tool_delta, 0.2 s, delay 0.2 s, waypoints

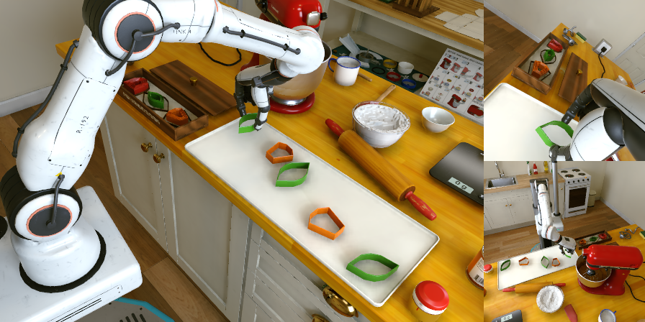R 62 659 918, 0 100 0, -59 0 81, 26, tips 21 34 177, 21 101 178, 9 62 93, -14 58 83, -30 58 75. Base. Camera 1649, 4 67 74, 100 -6 0

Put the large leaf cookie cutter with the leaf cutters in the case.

R536574489501500549486t500506499i501494499m500501499r500503499l501500500 B500500500
